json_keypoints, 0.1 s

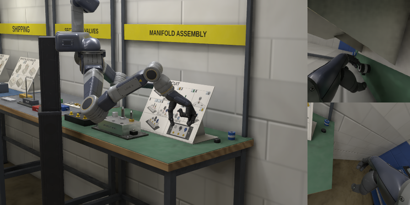R 403 -588 178, 0 0 -100, 99 -10 0, 49, tips 15 15 124, 24 79 125, 6 79 125, -10 40 66, -21 39 60. L 623 43 64, 52 -20 -83, 6 98 -20, 56, tips 15 -11 125, 24 -82 125, 7 -82 126, -10 -41 66, -21 -39 60. Base. Camera -64 -2214 571, 21 96 -18, 98 -21 0
{"right": {"points": [403.4, -588.2, 297.5, 368.4, -584.8, 177.7, 437.5, -591.8, 177.4], "thumb": [15.0, 14.7, 124.3], "index": [23.7, 78.9, 125.2], "middle": [6.2, 79.4, 125.1], "ring": [-10.0, 40.2, 66.4], "little": [-21.1, 39.2, 59.5]}, "left": {"points": [560.6, 68.0, 163.1, 625.6, 80.5, 56.0, 621.1, 6.4, 71.5], "thumb": [14.8, -11.3, 124.6], "index": [23.8, -82.5, 125.4], "middle": [6.8, -81.9, 125.6], "ring": [-9.9, -40.5, 66.2], "little": [-21.5, -38.7, 59.7]}, "base": [0.0, 0.0, 0.000]}

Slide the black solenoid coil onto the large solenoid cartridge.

{"right": {"points": [403.7, -588.2, 297.4, 368.7, -584.7, 177.5, 437.9, -591.7, 177.3], "thumb": [15.1, 14.9, 124.3], "index": [23.8, 78.4, 125.4], "middle": [6.5, 79.6, 125.0], "ring": [-10.1, 40.3, 66.0], "little": [-21.3, 39.2, 58.9]}, "left": {"points": [570.8, 48.6, 163.9, 636.3, 61.1, 57.1, 631.8, -13.3, 72.8], "thumb": [14.8, -11.1, 124.6], "index": [23.8, -82.7, 126.1], "middle": [6.7, -82.1, 125.7], "ring": [-9.9, -40.7, 66.0], "little": [-21.3, -38.7, 59.7]}, "base": [0.0, -0.1, 0.000]}
